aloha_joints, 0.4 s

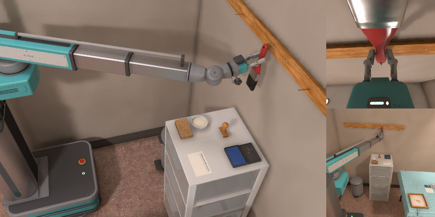R joints 28 211 220 120 -32 -116, 1041 -429 688, 96 1 27, -1 100 0, 26. Torso joints 801. Camera 393 -1296 1455, 19 66 -73, 96 -27 1
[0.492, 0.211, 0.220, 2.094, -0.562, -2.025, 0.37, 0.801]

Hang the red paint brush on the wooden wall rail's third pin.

[0.486, 0.217, 0.225, 2.086, -0.552, -2.017, 0.00, 0.801]
